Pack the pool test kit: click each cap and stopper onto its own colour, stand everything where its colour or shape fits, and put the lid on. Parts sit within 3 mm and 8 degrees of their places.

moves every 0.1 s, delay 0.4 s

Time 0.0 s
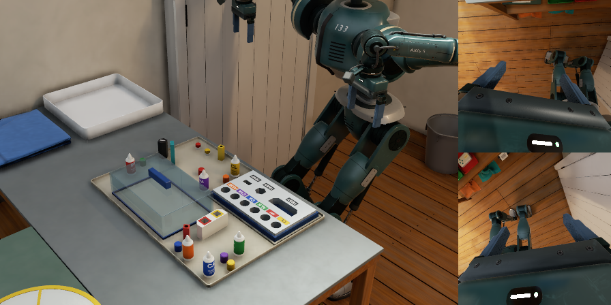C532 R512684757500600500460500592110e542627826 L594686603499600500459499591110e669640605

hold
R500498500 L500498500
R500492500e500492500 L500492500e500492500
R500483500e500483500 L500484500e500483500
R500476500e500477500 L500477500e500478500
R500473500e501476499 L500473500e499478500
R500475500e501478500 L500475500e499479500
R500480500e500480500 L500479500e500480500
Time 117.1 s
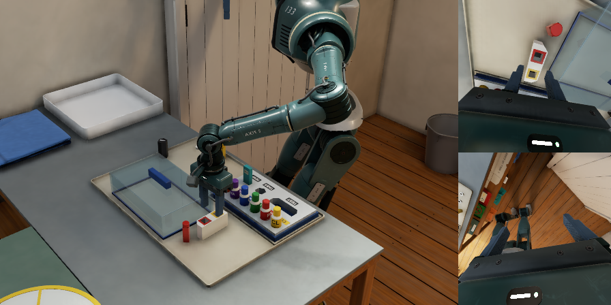C532 R497661754500600500498500600110e551604806 L487730549500600501430499572044e558648547

hold
L500501500
L500508500
L500515500
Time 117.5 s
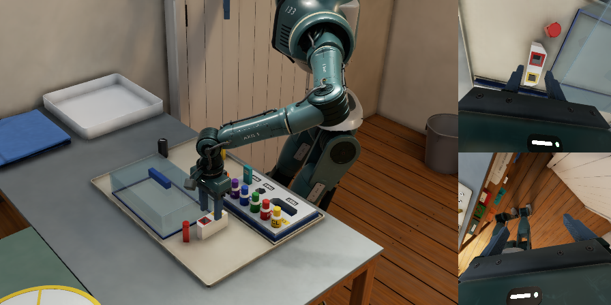C532 R497661754500600500498500600110e551604806 L487731549500600500432500573044e558648547

L499517500
L499514500
L500508500
hold
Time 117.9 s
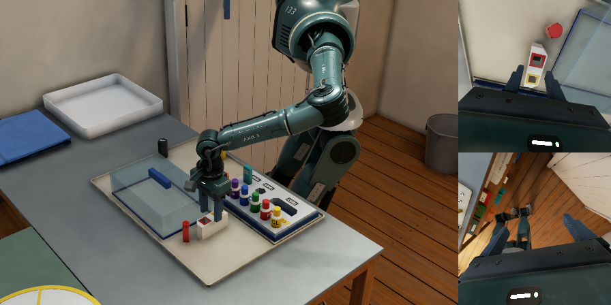C532 R497661754500600500498500600110e551604806 L487733549500600500432500573044e558649548

hold
hold
L500500500500500500483
hold
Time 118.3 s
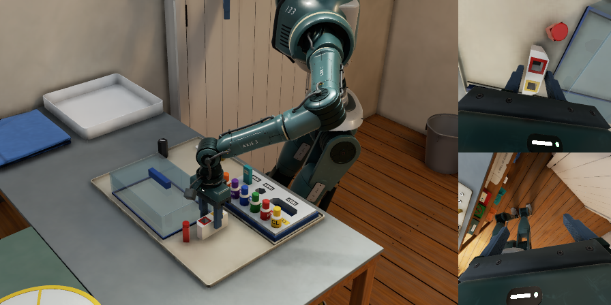C532 R497661754500600500498500600110e551604806 L487738549500600500432500573044e556651548

hold
hold
hold
L500500500501500500493
L501493500501503500504
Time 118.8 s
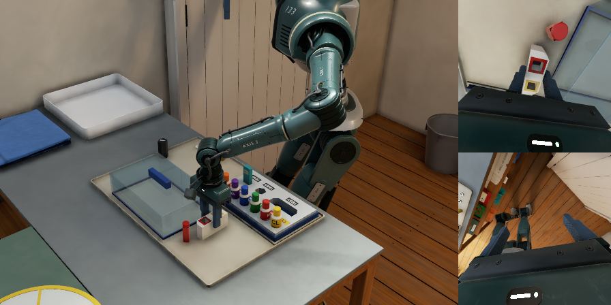C532 R497661754500600500498500600110e551604806 L487738549500600500432500573032e556651548

L502480501500509500500
L507466503500516501500
L516458506500524500500
L525458509500529500500
L533463512500531500500
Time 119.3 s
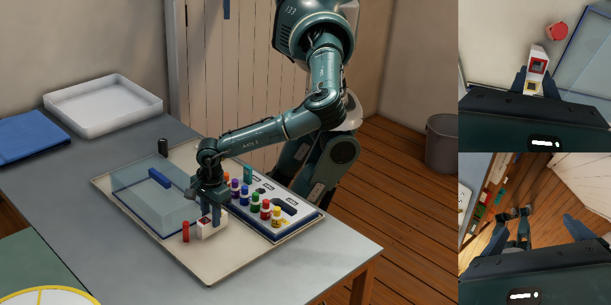C532 R497661754500600500498500600110e551604806 L488736549500600501434499575031e557649548

L539471515500531500500e534463506
L544477517500531499500e537466509
L546483518501530499500e536466513
L548489518501531500500
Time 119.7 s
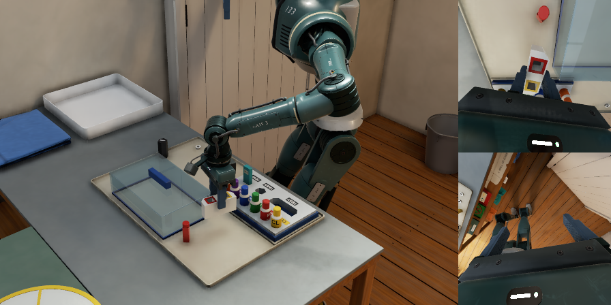C532 R497661754500600500498500600110e551604806 L495719551499600500465499594031e568635547

L548499518500531500500
L546507518500531500500
L541520516500530499500
L534532513500531499500
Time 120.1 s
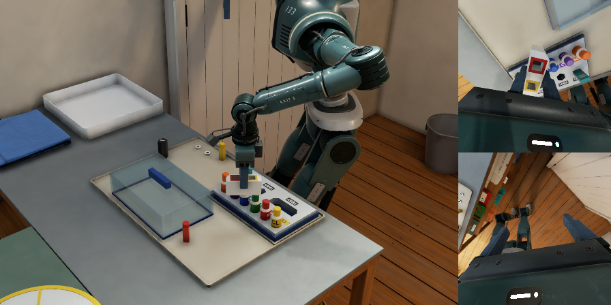C532 R497661754500600500498500600110e551604806 L514710558499600500509500600031e584620552

L524537509500528499500
L514534505500522500500
L506525502500516500500
L502514501500509500500
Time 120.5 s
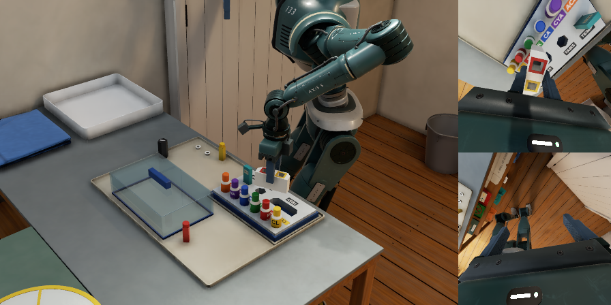C532 R497661754500600500498500600110e551604806 L532715565499600500552500585031e591612557

L501507500500504500500
hold
hold
hold
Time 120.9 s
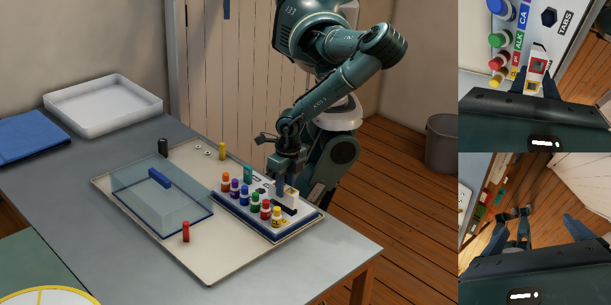C532 R497661754500600500498500600110e551604806 L538728567500600501575500566031e586616554

L499502500500501500500
L498505500
L499507500
L500507500
L500508500
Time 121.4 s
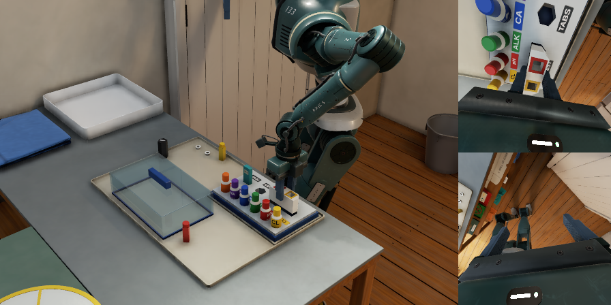C532 R497661754500600500498500600110e551604806 L538729567500600501576500564031e585616554

L500510500
L500512500
L500511500
L500507500
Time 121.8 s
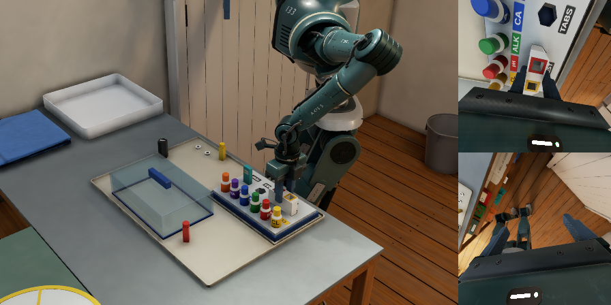C532 R497661754500600500498500600110e551604806 L538732567500600501577500564031e583619553

hold
hold
L500501500500500500510
L500501500500500500509
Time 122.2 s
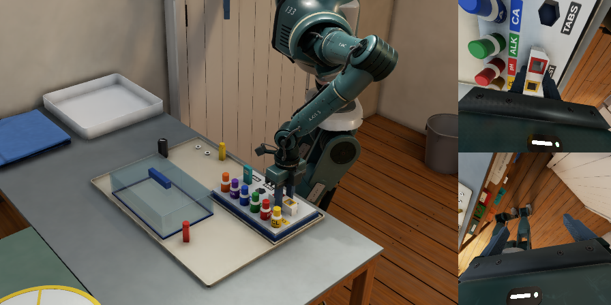C532 R497661754500600500498500600110e551604806 L537737567500600501577500564032e581621551

hold
hold
L500492500
L500478500e514487508
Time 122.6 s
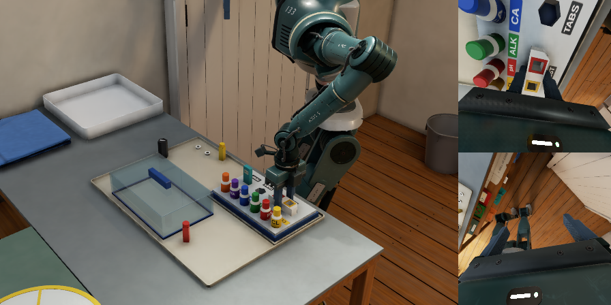C532 R497661754500600500498500600110e551604806 L537737567500600501577500564041e581622551

L494465497500498500500e519483511
L483459492500496500500e516486510
L470467486500494499500
L457483480500494500500
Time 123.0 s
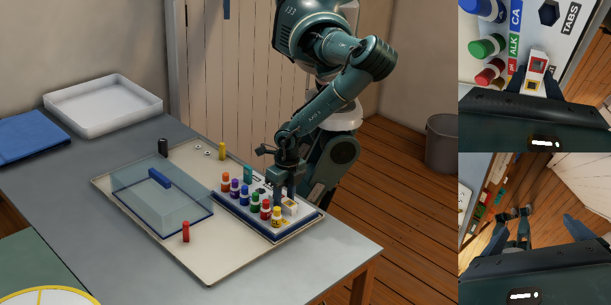C532 R497661754500600500498500600110e551604806 L538733567500600501577500564040e584619553

L450496478500494500500
L448501476500493500500
L448501476500493500500
L449501477500494500500
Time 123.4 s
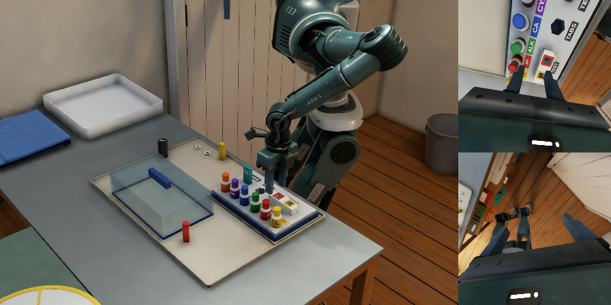C532 R497661754500600500498500600110e551604806 L526720562500600500572500569040e585618553

L450501477499494500500
L449503476499494501500
L449505476499494501500
L449507477499494500500
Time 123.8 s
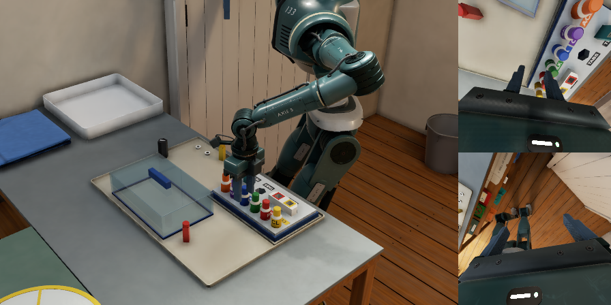C532 R497661754500600500498500600110e551604806 L504720552501600501565499576040e572633548

L454510479499494500500e457531508
L465511484499495501500
L478510489499497501500
L490508494
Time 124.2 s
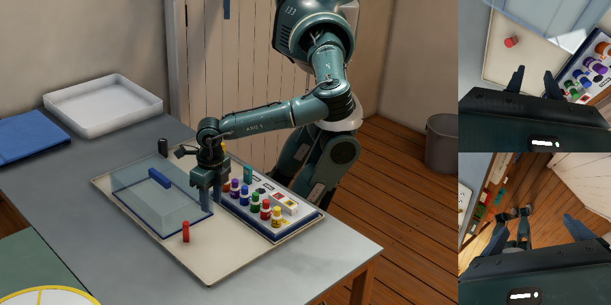C532 R497660754500600500498500600110e551604806 L485722544500600501559499581040e560645547

L496505497
hold
L500501499
hold
